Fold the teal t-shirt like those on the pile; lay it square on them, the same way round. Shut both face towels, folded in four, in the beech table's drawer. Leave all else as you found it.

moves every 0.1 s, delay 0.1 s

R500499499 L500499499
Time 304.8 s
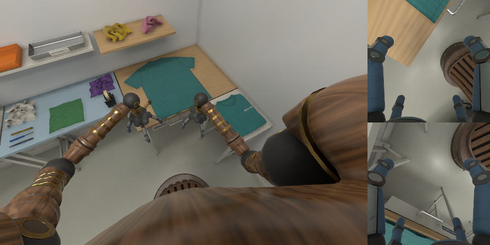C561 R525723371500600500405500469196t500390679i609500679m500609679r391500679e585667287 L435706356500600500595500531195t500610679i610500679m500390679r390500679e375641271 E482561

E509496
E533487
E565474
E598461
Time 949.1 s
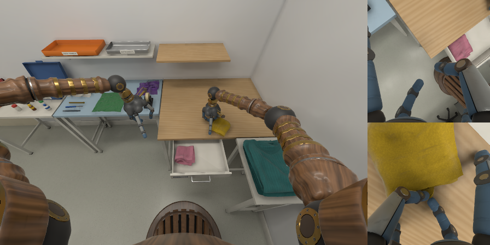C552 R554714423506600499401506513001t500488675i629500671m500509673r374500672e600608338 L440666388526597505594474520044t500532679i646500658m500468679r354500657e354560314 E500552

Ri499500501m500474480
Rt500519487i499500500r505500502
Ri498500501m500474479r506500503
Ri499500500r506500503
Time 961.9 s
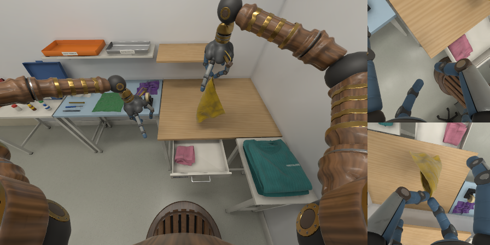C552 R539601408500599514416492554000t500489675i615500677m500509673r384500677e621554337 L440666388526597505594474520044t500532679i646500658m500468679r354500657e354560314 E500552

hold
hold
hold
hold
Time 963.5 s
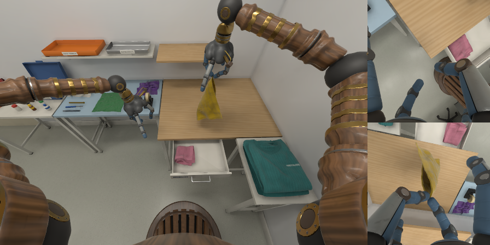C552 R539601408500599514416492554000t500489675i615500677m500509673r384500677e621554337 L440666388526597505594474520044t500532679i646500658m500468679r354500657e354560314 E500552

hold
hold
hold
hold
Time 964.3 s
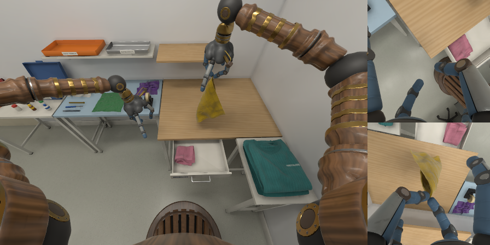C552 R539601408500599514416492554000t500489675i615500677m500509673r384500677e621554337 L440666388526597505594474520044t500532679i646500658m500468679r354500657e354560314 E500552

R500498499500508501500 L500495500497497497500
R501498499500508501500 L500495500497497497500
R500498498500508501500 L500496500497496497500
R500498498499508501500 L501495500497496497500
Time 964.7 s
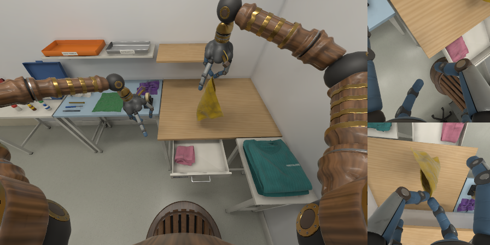C552 R539601408500599514423491563000t500489675i615500677m500509673r384500677e621554337 L440664388529596502592471525044t500532679i646500658m500468679r354500657e353561313 E500552

R500498498499508501500e495498503 L501495500497496496500
R501498498500509501500 L500495500497496496500
R501498498500509501500 L500495499497496497500
R500498498500509502500 L501495499497496497500
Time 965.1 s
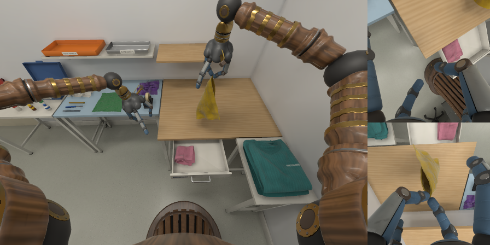C552 R539600408500599513432491573000t500489675i615500677m501509673r384500677e620553337 L440663389534594500589468533044t500532679i646500658m500468679r354500657e352563312 E500552

R500498499500509502500 L502495500496495496500
R501498499500510501500 L501495501496495496500
R500498499499510501500 L500495501496495496500
R499498498499510501500e496498502 L501495500496495496500
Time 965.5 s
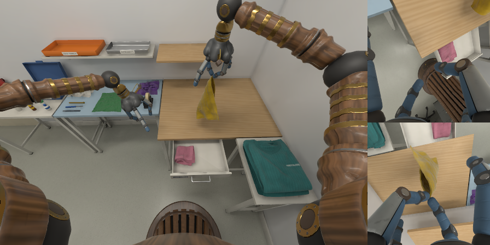C552 R539600408500599513444490582000t500489674i615500677m501509673r384500677e620553337 L440661389540592497584465541044t500532679i646500658m500468679r354500657e351565311 E500552

R500498498500511501500 L501495500496495496500
R500498498500511502500 L502495499496496496500
R500498498500511502500 L502495499496495496500
R501498499499511501500 L502495500496495495500
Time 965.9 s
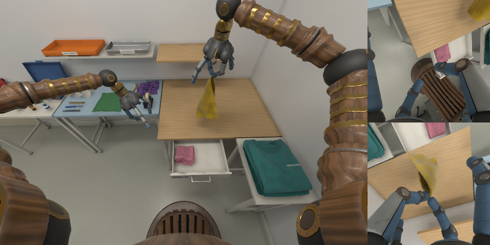C552 R538599408500599512458489590000t500489674i615500677m501509673r384500677e620552337 L441659389546589494579463549044t500532679i646500658m500468679r354500657e351567310 E500552

R501498499499511501500 L501495501496495495500
R500498498500511502500 L501496500496495496500
R500498498500511502500e497499502 L502496500496494496500
R500498498499512501500 L502496500495494495500
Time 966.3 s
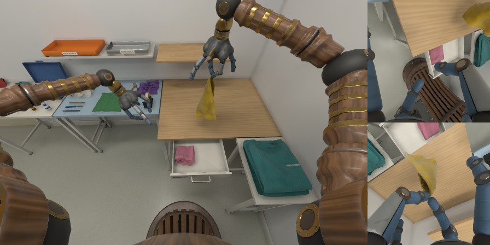C552 R538599408500599511474489596000t500489674i615500677m501509673r384500677e619553338 L441657390552585492572461557044t500532679i646500658m500468679r354500657e350570309 E500552

R500499498499512501500 L502496500495494495500
R500499499500512501500 L502497500496494495500
R500498499500512501500 L503497500496495495500
R500498498499512501500 L505496500495495495500
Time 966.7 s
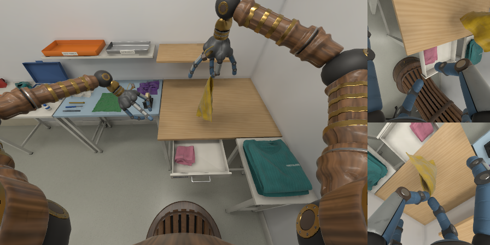C552 R538599408500599510493490599000t500489674i615500677m501509673r384500677e618552338 L442656390559580492563461567044t500532679i646500658m500468679r354500657e349574308 E500552

R500499498499512501500e496498502 L506496500495494495500
R500499499499513501500 L506496500495494495500
R500498499499513501500 L506496500495494495500
R500498498500511501500 L506497500496494495500
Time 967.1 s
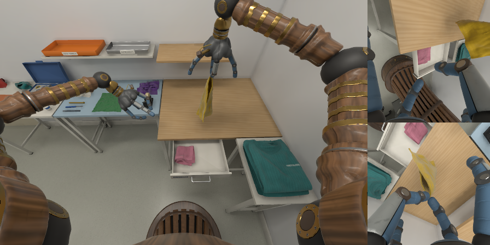C552 R537598407501600508512492599000t500490674i615500677m501509673r384500677e617551339 L444654391566575491554461575044t500532679i646500658m500468679r354500657e349577307 E500552

R501499498500507501500 L504498499
L502498498499499499500
hold
hold
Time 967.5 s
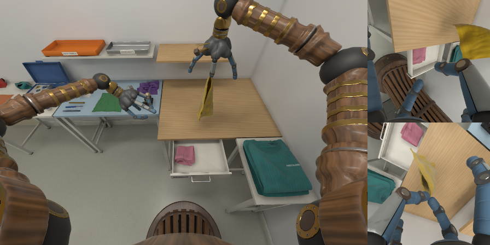C552 R537598407501600508523492597000t500490674i615500677m501509673r384500677e617552339 L446653391569571492548462579044t500532679i646500658m500468679r354500657e349579306 E500552

hold
hold
L502499499
hold
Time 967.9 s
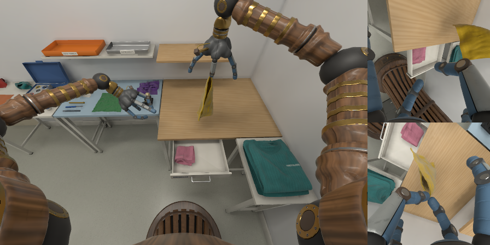C552 R537598407500600508523492597000t500490674i615500677m501509673r384500677e617552339 L446653391570571492548463579044t500532679i646500658m500468679r354500657e349579306 E500552

L502500498
hold
L501499499
hold
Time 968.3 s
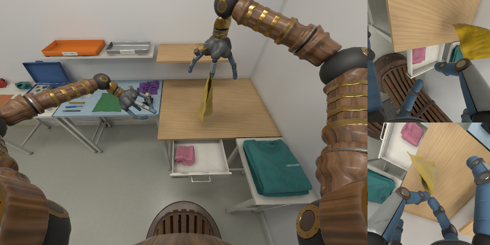C552 R537598407500600508523492597000t500490674i615500677m501509673r384500677e617552339 L446654391570571491548463579044t500532679i646500658m500468679r354500657e349580306 E500552

R501499499500503500500 L503498499499499499500
R501498499500508501500 L505497499497496497500
R500498498499512501500 L507497500496494496500
R500499498499513501500 L508497500495494495500
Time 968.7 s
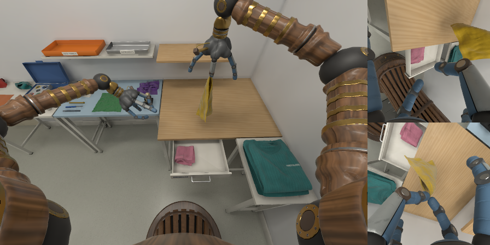C552 R537598407500600508529492596000t500490674i615500677m501508673r384500677e617552339 L447653391571570492545463581044t500532679i646500658m500468679r354500657e349580306 E500552

R500499498499512501500e496498502 L508498500495494495500
R500498498499512501500 L508498500495494495500
R500498499500513501500 L509498500496494495500
R500499499500512501500 L508499500496494495500
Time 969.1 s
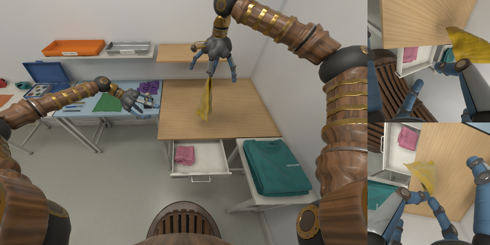C552 R536598407500600506547495588000t500490674i615500677m501508673r384500677e616551339 L450652392577564493535467588044t500532679i646500658m500468679r354500657e349584305 E500552

R500499498499512501500e498495500 L508499500495494495500
R500498498499512501500e496485500 L509499500495495495500
R501498499500512501500e498486499 L509499500496495495500
R501498499500512501500 L509499500496494495500
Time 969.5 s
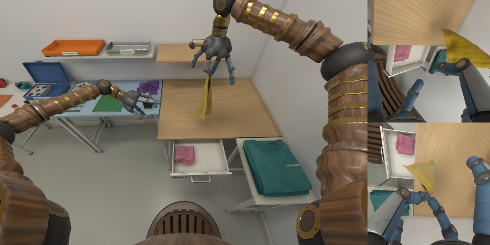C552 R536597407500600505563496578000t500490674i615500677m501508673r384500677e616547339 L454652392582557496525472593044t500532679i646500658m500468679r354500657e350588304 E500552

R501498498499511500500 L509500499496494496500
R500498498499511500500 L510500499496495496500
R500499499500511501500 L510499500496494495500
R500499499500511501500e496498502 L510500500495494495500
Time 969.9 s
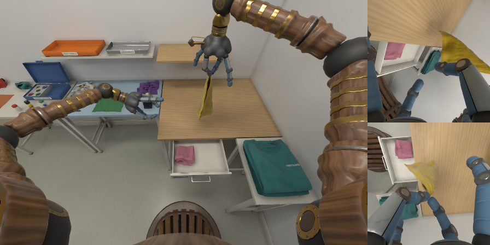C552 R536597407501600504575497566000t500490674i615500677m501508673r384500677e615545339 L458652393586551499515476596044t500532679i646500658m500468679r354500657e350592302 E500552

R500499498499511500500 L510500499496495496500
R500498498499511500500 L510500499496495496500
R500498498499510500500 L510500500496495496500
R500498499500510501500m499474480 L510500500496495496500
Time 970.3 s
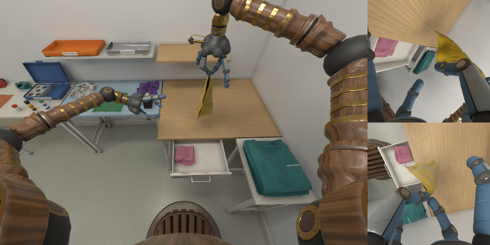C552 R535597407501600503586498552000t500490674i615500677m501508673r384500677e614544339 L462652393589546503505482598044t500532679i646500658m500468679r354500657e350596301 E500552

R500499499500510501500 L510500500496495496500
R501499498500510500500 L510500499497495496500
R501499498499509500500 L511499499497495496500
R501498498499509500500e495497502 L510500499497496496500
